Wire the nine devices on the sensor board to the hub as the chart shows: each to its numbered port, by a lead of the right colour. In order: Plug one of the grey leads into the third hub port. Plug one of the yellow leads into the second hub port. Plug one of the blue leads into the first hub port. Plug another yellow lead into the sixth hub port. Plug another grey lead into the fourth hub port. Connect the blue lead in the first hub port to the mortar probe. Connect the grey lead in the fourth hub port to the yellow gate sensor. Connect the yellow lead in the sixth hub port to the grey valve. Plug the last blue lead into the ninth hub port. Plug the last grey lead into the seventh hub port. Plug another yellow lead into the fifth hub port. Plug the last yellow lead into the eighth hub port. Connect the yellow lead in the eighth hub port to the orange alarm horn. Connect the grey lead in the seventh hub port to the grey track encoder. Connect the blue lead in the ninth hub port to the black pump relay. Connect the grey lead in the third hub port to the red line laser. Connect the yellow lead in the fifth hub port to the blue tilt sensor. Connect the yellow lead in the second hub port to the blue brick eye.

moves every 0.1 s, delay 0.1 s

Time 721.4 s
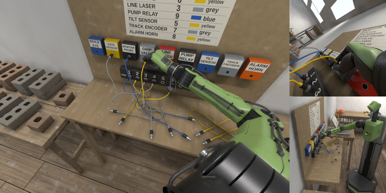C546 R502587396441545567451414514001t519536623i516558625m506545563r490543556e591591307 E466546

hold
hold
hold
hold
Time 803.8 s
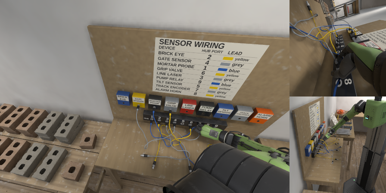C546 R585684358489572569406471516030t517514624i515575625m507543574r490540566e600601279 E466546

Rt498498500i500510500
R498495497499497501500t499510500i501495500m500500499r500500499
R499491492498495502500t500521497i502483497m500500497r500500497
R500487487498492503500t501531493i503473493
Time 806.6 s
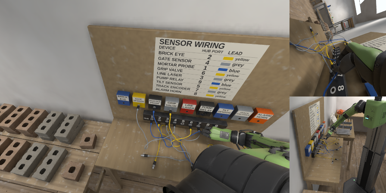C546 R586674347468574560408462498004t515533624i516560625m506544573r490540565e605592279 E466546

hold
hold
hold
hold
hold
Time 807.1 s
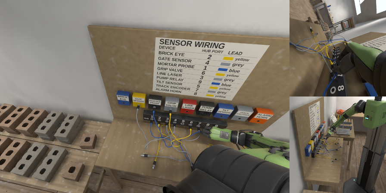C546 R586674347468574560408462498004t515533624i516560625m506544573r490540565e605592279 E466546

hold
hold
hold
hold
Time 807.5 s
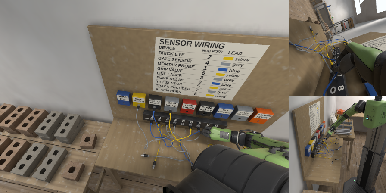C546 R586674347468574560408462498004t515533624i516560625m506544573r490540565e605592279 E466546

hold
hold
hold
hold
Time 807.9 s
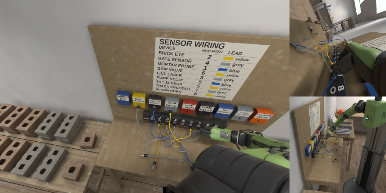C546 R586674347468574560408462498004t515533624i516560625m506544573r490540565e605592279 E466546

hold
hold
hold
hold
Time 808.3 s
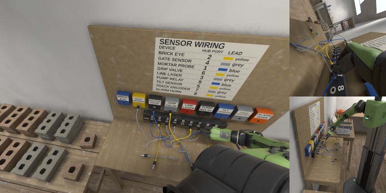C546 R586674347468574560408462498004t515533624i516560625m506544573r490540565e605592279 E466546

hold
hold
hold
hold
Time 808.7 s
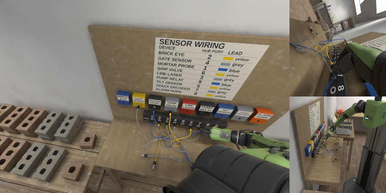C546 R586674347468574560408462498004t515533624i516560625m506544573r490540565e605592279 E466546

hold
hold
hold
hold
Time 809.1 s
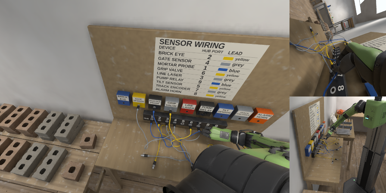C546 R586674347468574560408462498004t515533624i516560625m506544573r490540565e605592279 E466546

hold
hold
hold
hold
